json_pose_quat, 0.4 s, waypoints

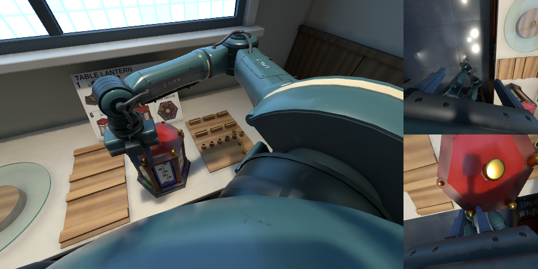R 369 -143 990, 0 1 -100, -46 -89 -1, 25. L 299 332 1200, -1 0 -100, 70 -71 0, 110. Base. Head -49 48. Camera 81 -60 1372, 44 -51 -74, -76 -66 0
{"right": {"position": [0.369, -0.143, 0.990], "rotation": [0.005, -0.972, 0.235, 0.002], "gripper": 0.025}, "left": {"position": [0.299, 0.332, 1.200], "rotation": [0.000, 0.925, 0.379, -0.004], "gripper": 0.110}, "base": [0.000, 0.000, 0.000], "head": [-0.856, 0.832]}

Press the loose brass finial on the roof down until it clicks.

{"right": {"position": [0.368, -0.145, 1.004], "rotation": [0.004, -0.972, 0.235, 0.000]}, "head": [-0.855, 0.832]}
